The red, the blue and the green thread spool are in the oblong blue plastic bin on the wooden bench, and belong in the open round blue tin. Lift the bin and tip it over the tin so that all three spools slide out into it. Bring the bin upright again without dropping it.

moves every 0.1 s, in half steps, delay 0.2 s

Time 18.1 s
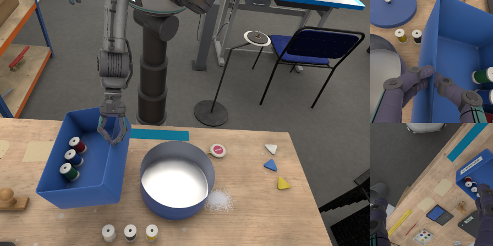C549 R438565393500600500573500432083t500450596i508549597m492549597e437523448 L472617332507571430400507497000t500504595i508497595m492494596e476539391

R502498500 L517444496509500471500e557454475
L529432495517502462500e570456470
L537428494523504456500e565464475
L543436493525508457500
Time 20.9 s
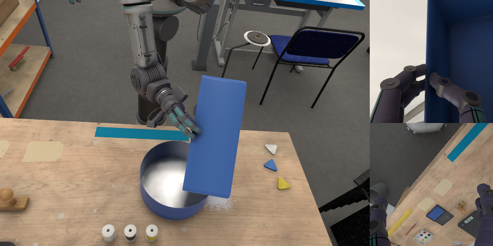C549 R438565393500600500573500432083t500450596i508549597m492549597e437523449 L514593322558503418560566545000t500502593i508492597m492497596e481543383

L471506509502522466500t500473474i500531475
L471508509502522466500
L471510511500522466500
L468512512500520466500e488528503
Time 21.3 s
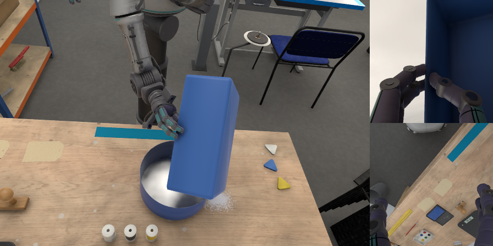C549 R438565393500600500573500432083t500450596i508549597m492549597e437523449 L506594323543491410580549534000t500502593i508492597m492497596e475549385

L470510513502518468500e496518498
L477508511501516474500t500473475i500532474e498512498
L485506508500512482500e498510500
Le500506498
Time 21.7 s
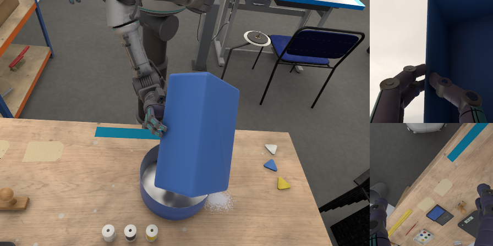C549 R438565393500600500573500432083t500450596i508549597m492549597e437523449 L499596325526483405594528521000t500502593i508492597m492497596e472554386

hold
hold
hold
hold
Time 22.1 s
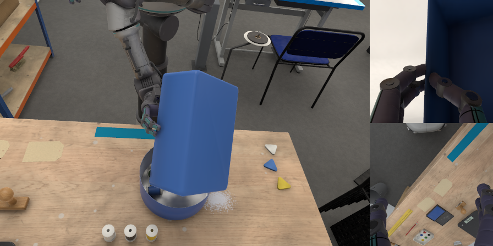C549 R438565393500600500573500432083t500450596i508549597m492549597e437523449 L497597326519481404597520515000t500502593i508492597m492497596e472556386

hold
Lt500473476i500532472
hold
hold
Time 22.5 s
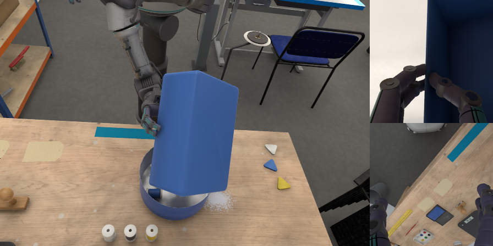C549 R438565393500600500573500432083t500450596i508549597m492549597e437523449 L497597326520481404597521516000t500502593i508492597m492497596e472556386

L500498502
hold
hold
hold
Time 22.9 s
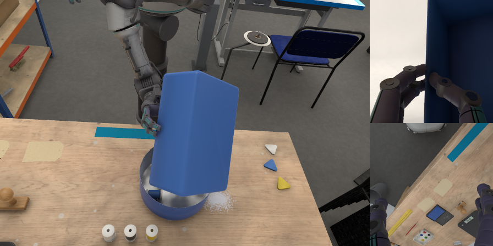C549 R438565393500600500573500432083t500450596i508549597m492549597e437523449 L497597326520481404597521516000t500502593i508492597m492497596e472556386

L500498500
hold
hold
L506496499500496504500t500474477i500532471
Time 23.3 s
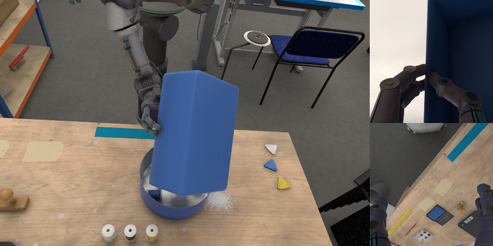C549 R438565393500600500573500432083t500450596i508549597m492549597e437523449 L497597326520481404597521516000t500502593i508492597m492497596e472556386

L517492494500490514500
L530486487499480528500
L540480485498474538500
L544480487499470544500
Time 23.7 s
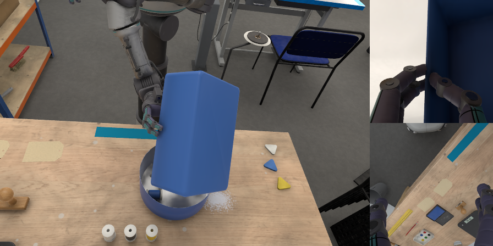C549 R438565393500600500573500432083t500450596i508549597m492549597e437523449 L498597326522482404596524518000t500502593i508492597m492497596e473554385

L546484489498468548500
L549486494498466550500
L555486498498466550500
L550486502500468550500
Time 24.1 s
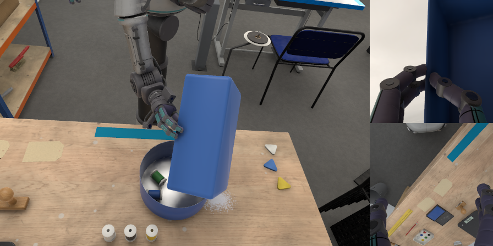C549 R438565393500600500573500432083t500450596i508549597m492549597e437523449 L508593323548493412576554537000t500502593i508492597m492497596e480546382

L542482505500468550500
L522482505498466550500
L502484502498466548500
L479488504500468548500
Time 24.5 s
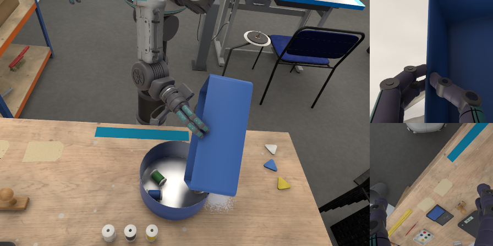C549 R438565393500600500573500432083t500450596i508549597m492549597e437523449 L519591323567515427539577551000t500502593i508493596m492497596e491535380

L463490506500468550500
L448492510496468552500
L438492511490468551500
L432494512484470550500
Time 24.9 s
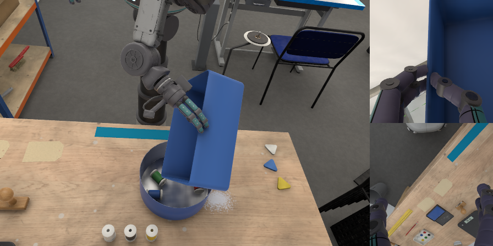C549 R438565393500600500573500432083t500450596i508549597m492549597e437523449 L516589324572541444494584554000t500503594i508494596m492497596e499529381

L428498514478474550500
L428500516474478549500t500472475i500529475m500524480
L428504516472480549500
L430512516470484549500t500471473i500527477
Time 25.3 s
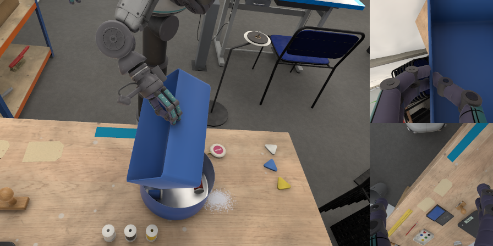C549 R438565393500600500573500432083t500450596i508549597m492549597e437523449 L501589326563562453452579539000t500504595i508495594m492497595e500528382

L432520514470486549500
L436536515470490553500
L442554513472492553500
L450570512474494553500
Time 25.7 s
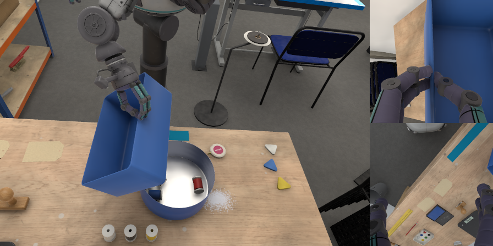C549 R438565393500600500573500432083t500450596i508549597m492549597e437523449 L486591329545571445422561516000t500504595i508496594m492497595e497527385

L459580509478496554500i500526478m500525480
L471588509484498552500e459544491
L483596508492498551500e495554457
L495596505495498544500e524562436
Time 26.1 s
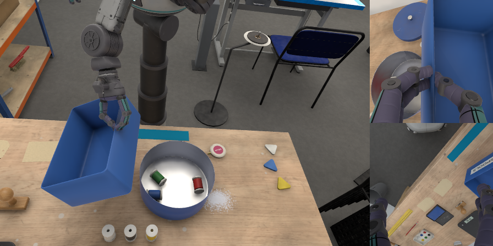C549 R438565393500600500573500432083t500450596i508549597m492549597e437523449 L474606331519571432404529503000t500505595i508497594m492496595e487531387

L508584503497498524500t500470472i500525480e523566442
L514572502499500508500e513558461
L516560502e505554472
L514554502e502550480
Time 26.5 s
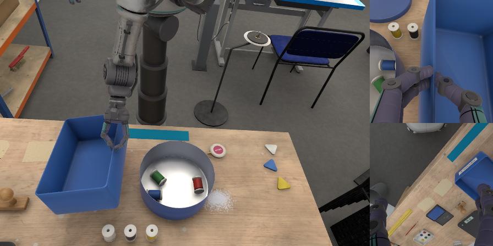C549 R438565393500600500573500432083t500450596i508549597m492549597e437523449 L473626332500571430400501501000t500505595i508497594m492496595e488544377

L514552500e502548484
L512548499e504546486
L510540501e503538490
L508528503500500502500e498528496
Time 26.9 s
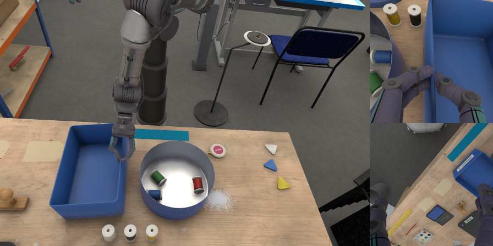C549 R438565393500600500573500432083t500450596i508549597m492549597e437523449 L476639332499571430400501502000t500504595i508497595m492497595e488555372

L506522503t500470468i500525482m500524482e500522496
Le502516496
hold
L500500498500500500500
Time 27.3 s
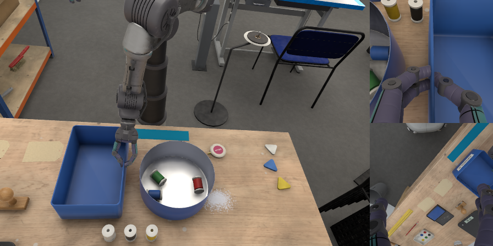C549 R438565393500600500573500432083t500450596i508549597m492549597e437523449 L477643332498570428400499502000t500504595i508496595m492497594e489560371

hold
hold
hold
L502504498
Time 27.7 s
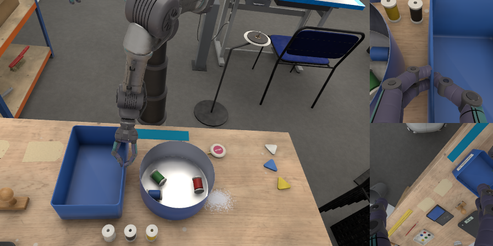C549 R438565393500600500573500432083t500450596i508549597m492549597e437523449 L477643332498569428400499502000t500504595i508496595m492497595e489559371

L502502498
L500500500
L500498500
L500500500
L502506500
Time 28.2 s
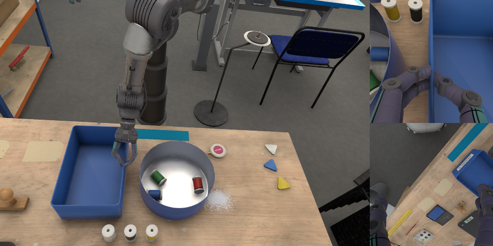C549 R438565393500600500573500432083t500450596i508549597m492549597e437523449 L477643332498570428400499502000t500504595i508496595m492497595e489559371

L504508500t500478484i500517490m500516490
L504508500t500496498i500503499m500503499
Lt500501500i500499500m500499500
hold
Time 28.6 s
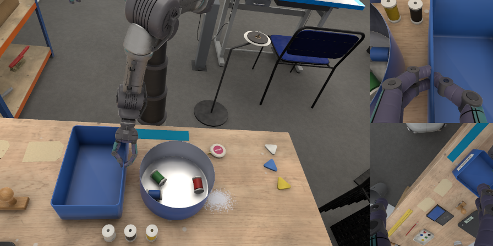C549 R438565393500600500573500432083t500450596i508549597m492549597e437523449 L477643332498569428400499502000t500505595i508496595m492497595e489559370

Lt500500499i500499500m500499500
Li500499500m500499500
Lt500502499i500496500m500496500
Lt500503500
Lt500503500
